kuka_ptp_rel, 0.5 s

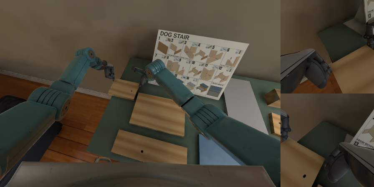R joints 46 0 -42 67 19 -72 62, 562 7 816, -19 40 -90, 93 -23 -30, 0, tips 21 44 80, 17 46 124, 6 44 75. L joints 56 11 -22 44 42 -71 -1, 606 180 817, -36 -26 -90, -93 23 30, 0, tips 21 -44 80, 17 -47 124, 6 -44 74. Torso joints 324. Base. Camera 133 1 1367, 56 1 -83, 2 -100 0

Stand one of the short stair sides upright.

R: PTP_REL {A1 1.07, A2 0.51, A3 0.86, A4 4.65, A5 0.57, A6 -5.22, A7 0.56}
R: SET_index({index_x -0.1, index_y 1.3, index_z 0.2})
L: PTP_REL {A1 -0.43, A2 1.46, A3 0.35, A4 7.25, A5 -0.08, A6 -5.28, A7 3.77}
L: SET_index({index_x 0.1, index_y -1.6, index_z 0.8})
